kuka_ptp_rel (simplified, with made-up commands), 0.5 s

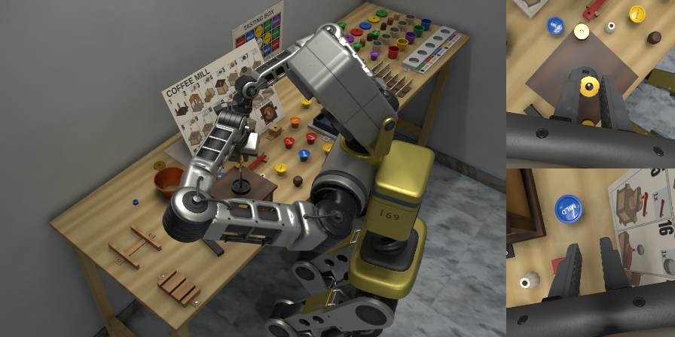R joints 105 48 -118 104 -71 47 -28, 462 -132 85, 12 43 -89, 96 -26 0, 22. L joints 116 38 -97 123 -72 60 10, 349 14 224, 12 -43 -89, -97 -26 0, 21. Torso joints 320. Base. Camera -89 894 1140, 30 -65 -70, -91 -41 0

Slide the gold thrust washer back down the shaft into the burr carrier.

R: GRIP(22.4)
L: PTP_REL {A1 -1.97, A2 -0.28, A3 -1.84, A4 1.15, A5 -3.62, A6 -2.06, A7 1.32}
L: GRIP(17.3)
